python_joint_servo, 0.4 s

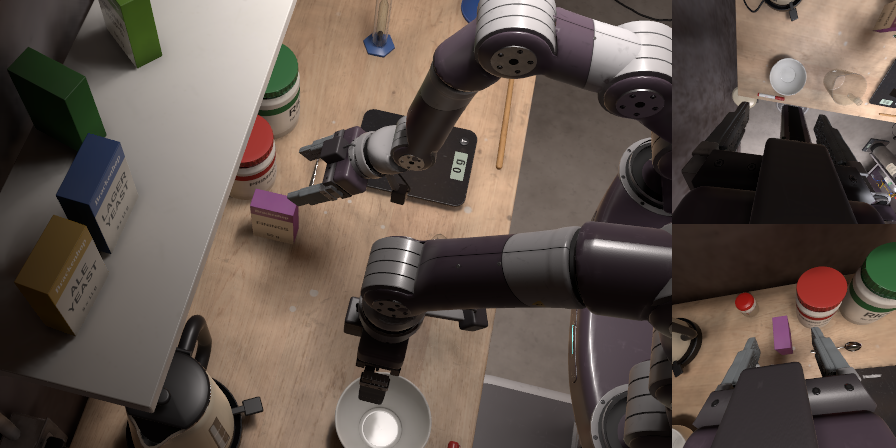R joints -6 44 18 106 5 -36 -2, 576 -145 197, 73 2 -68, 4 -100 0, 75. L joints 0 12 -3 116 0 55 0, 395 189 409, 0 0 -100, 0 -100 0, 94. Torso joints 910. Camera 397 540 1397, 8 -45 -89, -97 -24 3
right.servo_j([-0.107, 0.773, 0.321, 1.853, 0.090, -0.623, -0.026])
right.gripper.move(0.075)
left.servo_j([0.000, 0.208, -0.055, 2.028, -0.001, 0.959, 0.000])
left.gripper.move(0.094)
torso.move(0.910)

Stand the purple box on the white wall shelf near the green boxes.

right.servo_j([-0.142, 0.978, 0.349, 1.674, 0.165, -0.775, -0.030])
left.servo_j([0.000, 0.206, -0.055, 2.030, 0.000, 0.960, 0.000])
